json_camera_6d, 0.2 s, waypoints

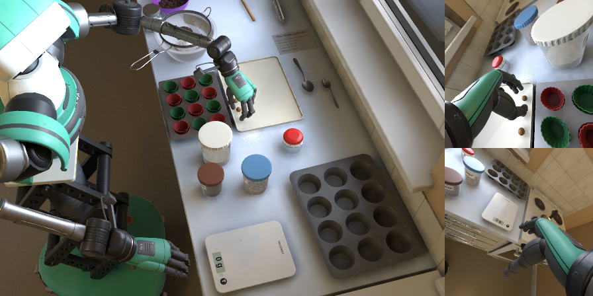R -148 271 1215, 2 58 82, 99 -9 4, 96, tips 15 -12 123, 21 106 124, 4 106 125, -13 107 122, -28 104 102. L 53 -120 1663, 1 59 81, -69 -59 43, 34, tips 15 -21 124, 24 -71 125, 6 -70 125, -10 -40 66, -21 -39 59. Base. Camera 1338, -2 -58 -82
{"right": {"position": [-0.148, 0.271, 1.215], "rotation": [-0.099, -0.811, 0.577, 0.995, -0.092, 0.040], "gripper": 0.096, "thumb": [0.015, -0.012, 0.123], "index": [0.021, 0.106, 0.124], "middle": [0.004, 0.106, 0.125], "ring": [-0.013, 0.107, 0.122], "little": [-0.028, 0.104, 0.102]}, "left": {"position": [0.053, -0.120, 1.663], "rotation": [-0.728, 0.560, -0.395, -0.685, -0.586, 0.432], "gripper": 0.034, "thumb": [0.015, -0.021, 0.124], "index": [0.024, -0.071, 0.125], "middle": [0.006, -0.070, 0.125], "ring": [-0.010, -0.040, 0.066], "little": [-0.021, -0.039, 0.059]}, "base": [0.000, 0.000, 0.000]}

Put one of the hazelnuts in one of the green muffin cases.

{"right": {"position": [-0.148, 0.271, 1.215], "rotation": [-0.099, -0.811, 0.577, 0.995, -0.092, 0.041], "gripper": 0.096, "thumb": [0.015, -0.012, 0.123], "index": [0.021, 0.106, 0.124], "middle": [0.004, 0.106, 0.125], "ring": [-0.013, 0.107, 0.122], "little": [-0.028, 0.104, 0.102]}, "left": {"position": [0.062, -0.119, 1.668], "rotation": [-0.727, 0.563, -0.394, -0.687, -0.583, 0.434], "gripper": 0.029, "thumb": [0.015, -0.025, 0.124], "index": [0.024, -0.069, 0.125], "middle": [0.006, -0.068, 0.125], "ring": [-0.010, -0.040, 0.066], "little": [-0.021, -0.039, 0.059]}, "base": [0.000, 0.000, 0.000]}
